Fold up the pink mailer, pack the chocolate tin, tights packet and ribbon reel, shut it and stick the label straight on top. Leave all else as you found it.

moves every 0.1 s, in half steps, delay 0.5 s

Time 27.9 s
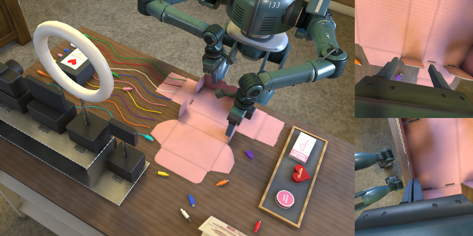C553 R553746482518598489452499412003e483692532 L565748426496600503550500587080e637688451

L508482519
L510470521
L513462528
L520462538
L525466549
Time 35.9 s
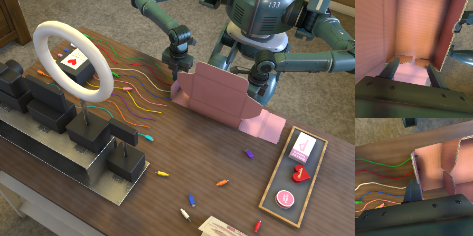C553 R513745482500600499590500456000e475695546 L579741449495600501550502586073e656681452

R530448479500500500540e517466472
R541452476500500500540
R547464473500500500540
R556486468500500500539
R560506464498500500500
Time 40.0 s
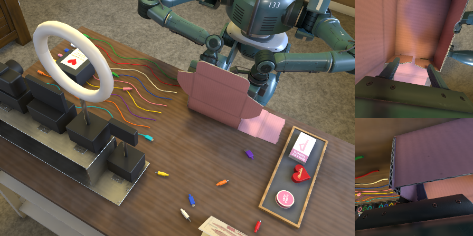C553 R531750466469579448590506457013e483695531 L578741449495600501550502586073e656681452

hold
R490502495
R500504498500500500500 L498502498500500500500
hold
L498504498
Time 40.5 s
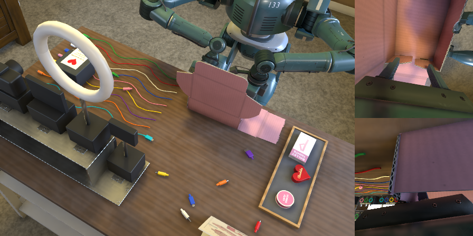C553 R530750466463576447589514457016e485695529 L578741450494600501550502586073e656681452

hold
hold
R494504499501502506500 L500510500
R492510499501504510500 L500518500
R492518499 L500524500
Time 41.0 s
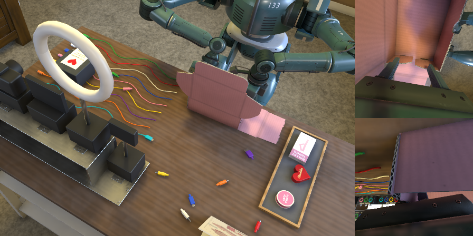C553 R530751465463576446590514458016e485695529 L578741449494600501550502586074e656681452

R492526499 L502530500
R492534499
R492542499
R492548499 L500530500
R492550499503504506505
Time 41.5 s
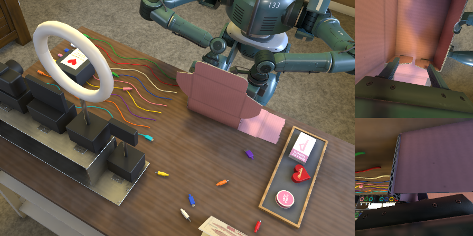C553 R530750465461575447589516457016e485695529 L578741449494600501550502587074e656681452

R492550499
hold
hold
R492548499501502508500
hold
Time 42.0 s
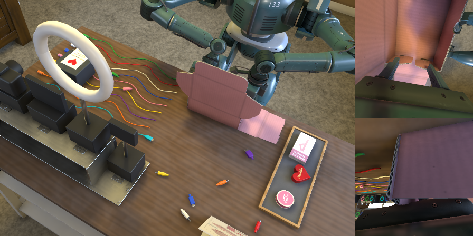C553 R530751465461575447589515457017e485695528 L578741449494600501550502586074e656681452

hold
R492546499
R492544499
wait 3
R492546499501502508510
R492546499501502508506
R492544497
hold
R492540497495502508500
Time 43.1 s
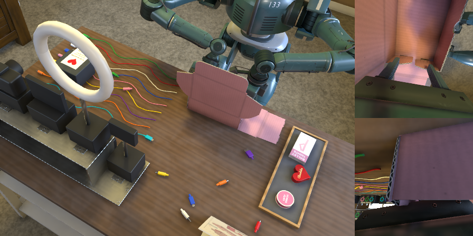C553 R530751465461575447589515457017e485695528 L578741449494600501550502586074e656681452

hold
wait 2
R492540495
hold
hold
R492522495495502508488
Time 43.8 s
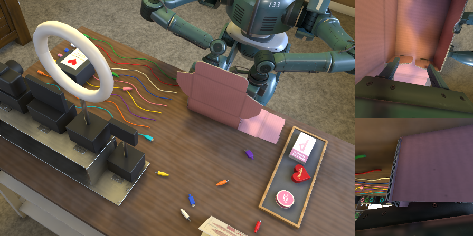C553 R530752466461577449589516457023e486695528 L578741449494600501550502586074e656681452

R492506495
R488494497493504509500
R488488497
R488486497
R488494497
R488504497495500510492
R488510497
R488518497
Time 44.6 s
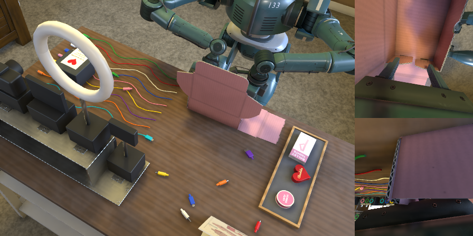C553 R530751466462577449589516457017e486695528 L578741449494600501550502586074e656681452

R488524497497502512504
R488528497 L502530498
R488532497
R488542497
R488548497
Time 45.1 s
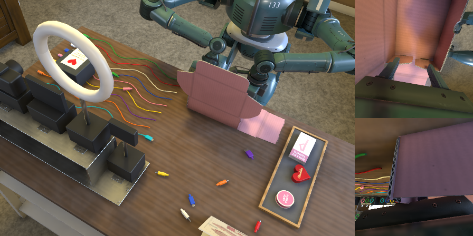C553 R530751466463577448589513457015e485695529 L578741449494600501550502586074e656681452

R488550499
hold
hold
R494528499502504498490 L516494498502502498460
R500512500503504486500 L530464497502508496460
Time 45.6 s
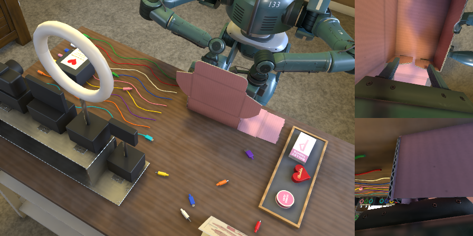C553 R530752466463576447589514457016e485695529 L578741449494600501550502586074e655681452

R504506500504504482493 L537458490498536498460
R504504500503502486500 L540474480496564500460
R500506500505502494500 L545498475498578498460
L547504473498582498460e538506506
R489506505 L547504473496582498462
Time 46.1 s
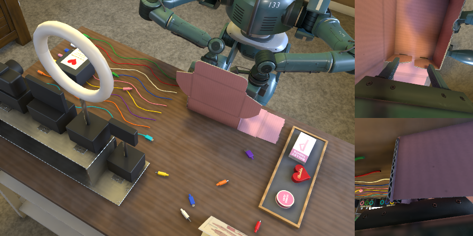C553 R530752466468579448590507456012e483696532 L581739449496600503552500585065e658680452

R477506510 L547502473496582500500
R468506513 L545504475498582500500
R470506513 L545504475498584498500
R481512508 L543506474496584498500
R491520505 L545514475496578498500e535506512
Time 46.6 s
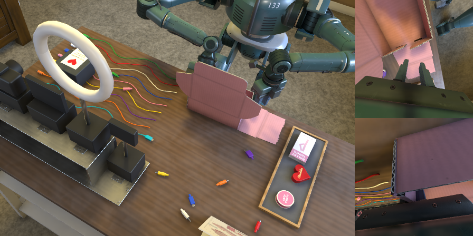C553 R531752466474582448589500455009e481697534 L591736444498600503590501543025e665681453

L551536471498552500500e543514515
L556554470498524500500
L541548478500508498500
L519524488
L503506494500500500500
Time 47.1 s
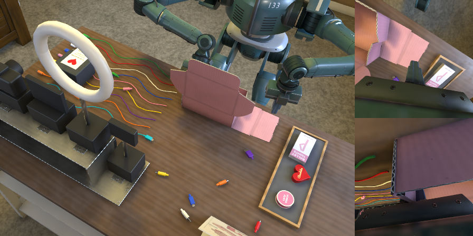C553 R525752468474581448590500455010e478697539 L603736438500600501596501471000e675685456

hold
hold
hold
hold
hold
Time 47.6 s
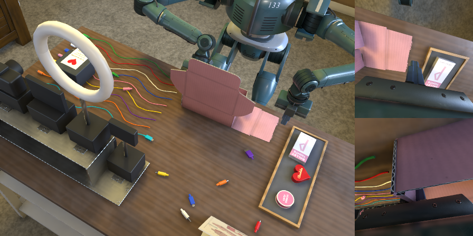C553 R525752468474581448590500455009e478697539 L613745432500600500589500454000e683688458

L496502498
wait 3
L498536496
L499566494
L498570496
L496550498
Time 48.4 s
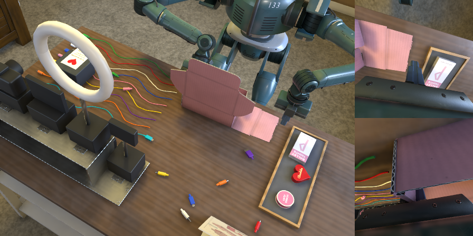C553 R525752468474581448590500455009e478697539 L612745432500600500589500455000e683688458

L496532500
L496520502
L492508503
L487508507
L483508508
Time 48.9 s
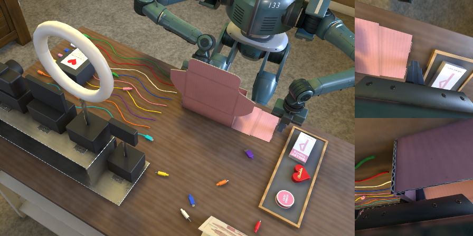C553 R525752468474581448590500455009e478697539 L612756432500600500589500455000e682692458

L483506510
L485500508
L489490505
L489482505
R498518502 L487474507
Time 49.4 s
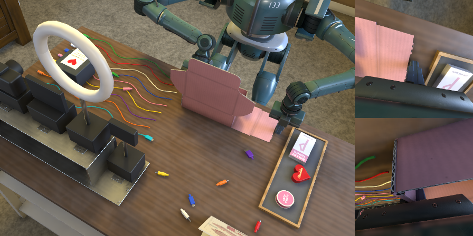C553 R525752468474581448589501455009e478697539 L611758432500600500589499455000e681694457

L485468508
L481464510
L477464512
L472468513
L470472515
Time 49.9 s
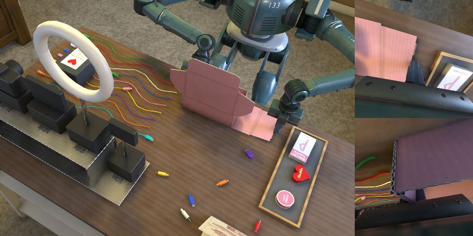C553 R525752468474581448589501455009e478697539 L610756433501600500589499455000e680693456

L468478517e479484494
L466488516e479486494
L464494518
L464504518
L468504517
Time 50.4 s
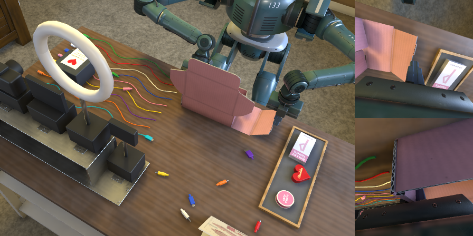C553 R525752468474581448589501455009e478697539 L606747435501600500589499455000e678690456

L472510515
L479514512
L487512505
L494506501
hold
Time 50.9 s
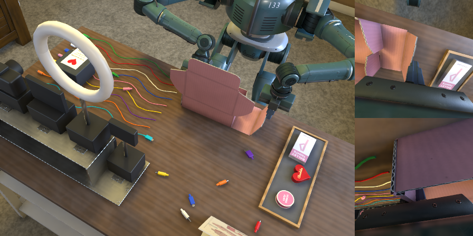C553 R525752468474581448589500455009e478697539 L598744439500600500589500455000e671687454

hold
L492490503500500500540
L483476506500500500540
L473456511500500500540
L466446514500500500540
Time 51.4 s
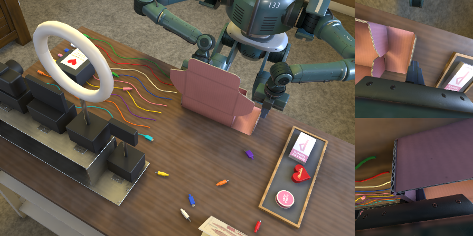C553 R525752468474581448589500455009e478697539 L595746441500600500589500455000e669688453

L458450520500500500540
L451464523500500500540
L443486528500500500537
L436504529e444490496
L441522524491500505500e456496497
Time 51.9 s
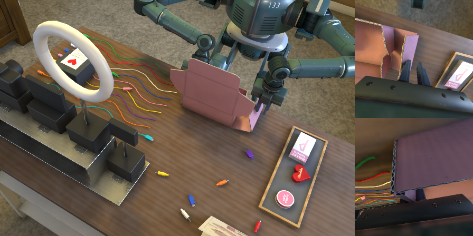C553 R525752468474581448589500455009e478697539 L590738443500600500589500455026e664684453

L452532513481500510500e472500499
L470540501472500515500
L485542490466500516500
L496546481462500520500
L500548478459500522500
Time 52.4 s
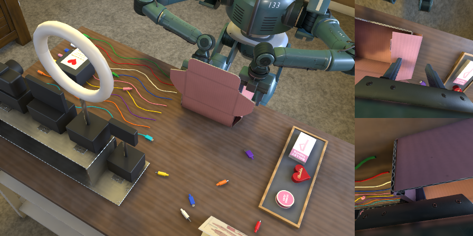C553 R525752468474581448589500455009e478697539 L576735450499600498589500455072e652681452

L500546480462500520500
L498540482464500518500
L500526486472500513500
L499514492483500508500
L499504494492500503500
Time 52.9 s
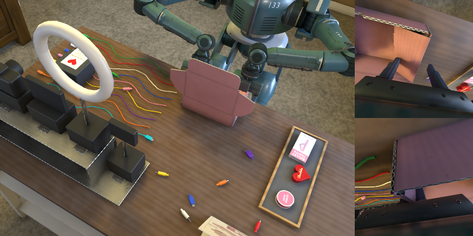C553 R525752468474581448589500455009e478697539 L572746448483593468589500455073e654684451

hold
hold
L498502498500500500460
L498502498500500500460
L500502498500500498460
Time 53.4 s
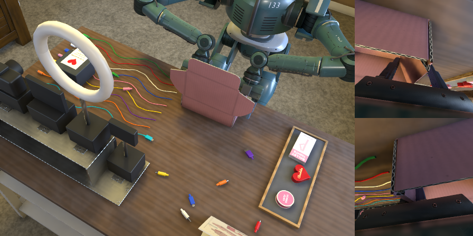C553 R525752468474581448589500455009e478697539 L572751445474582449589501455073e656688451

L500502498500500498460
L502500496500498498463
hold
hold
hold
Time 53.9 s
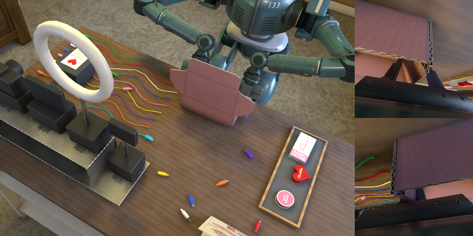C553 R525752468474581448590500455009e478697539 L571751446473582449589501454051e655688451

hold
hold
L502500496498500498496
L505500492489500493500
L505500489479500488500
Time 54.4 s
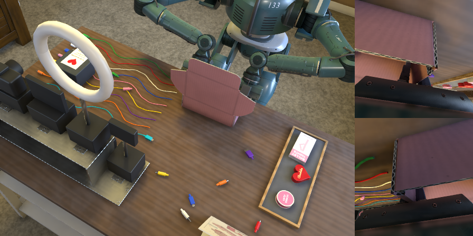C553 R526753468474582448590500456009e478697539 L571751446474582450589501455017e655688451

L505500487475500485496
L506500485476500483508
L503506486481498488500
L501510490
L501518492492498497506
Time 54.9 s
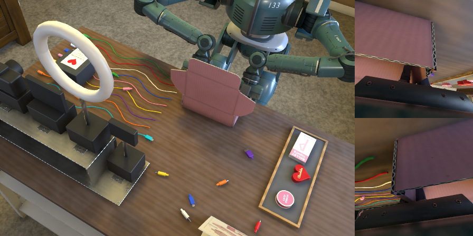C553 R526753468474582448590500456009e478697539 L572751445476580445589495454016e653687451

L503526494
L503534494
L503542494
L503548494
L503552494
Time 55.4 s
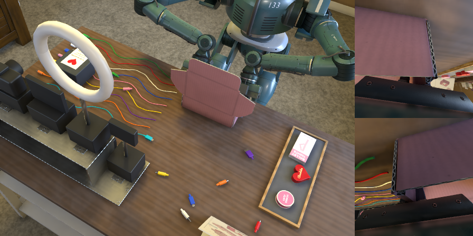C553 R525753468474582448589500455009e478697539 L572752444480576438588485454016e649687451

hold
hold
L501546494
hold
hold
